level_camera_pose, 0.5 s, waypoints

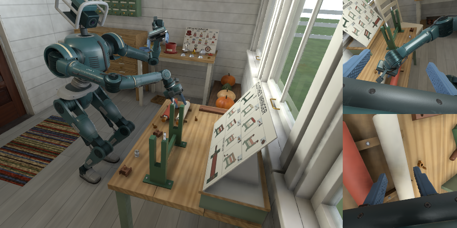R 82 578 1082, 51 85 -14, 81 -53 -24, 52. L -72 254 1240, 3 42 -91, -91 38 15, 110. Base. Camera 1360, 2 51 86, 100 -4 0
R521644520551585486581447476052 L482563560503542409409538515110 B500500500

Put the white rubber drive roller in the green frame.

R526655519551585486581447476052
